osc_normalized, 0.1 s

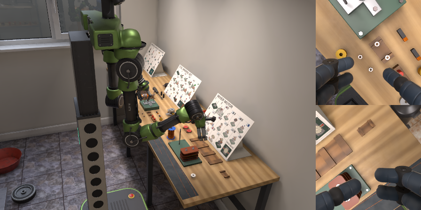R 464 -291 254, 29 -11 -95, -53 -84 -7, 16, tips 0 -17 129, 12 16 131, -12 16 131. L 358 469 137, 11 8 -99, 73 -68 3, 38, tips 0 28 145, 12 -27 146, -12 -27 147. Base. Camera -198 -1322 1074, 31 83 -47, 94 -34 3

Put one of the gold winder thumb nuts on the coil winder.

[0.017, -0.051, 0.035, -0.018, -0.043, 0.045, 0.75, 0.000, 0.000, 0.000, 0.000, 0.000, 0.000, 0.000, 0.000, 0.000, -0.057, 0.050, -0.101, -0.021, 0.028, 0.054, 0.40, 0.000, 0.000, 0.000, 0.000, 0.000, 0.000, 0.000, 0.000, 0.000, 0.000, 0.000, 0.000]
